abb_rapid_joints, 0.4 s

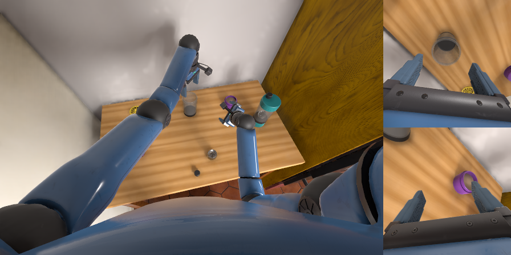R joints 7 -2 105 11 -56 113, 587 -244 93, 74 6 -67, 58 -56 59, 94. L joints -24 58 43 0 -101 75, 667 -53 211, 0 0 -100, -77 64 0, 94. Torso joints 757. Base. Camera 96 -7 816, 49 -5 -87, -9 -100 0
T_ROB_R: MoveAbsJ [7.1,-1.7,104.7,10.7,-56.2,113.3], vmax, fine, tool0;
T_ROB_R: g_MoveTo 94.0;
T_ROB_L: MoveAbsJ [-24.5,57.9,43.1,0.1,-101.2,75.1], vmax, fine, tool0;
T_ROB_L: g_MoveTo 94.0;
Set_torso [757.2];
Set_base [0.0,0.0,0.0];

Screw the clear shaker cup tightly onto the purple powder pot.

T_ROB_R: MoveAbsJ [7.1,-1.6,105.0,10.7,-56.4,113.4], vmax, fine, tool0;
T_ROB_L: MoveAbsJ [-24.5,58.1,43.2,0.0,-101.3,75.1], vmax, fine, tool0;
Set_torso [736.6];
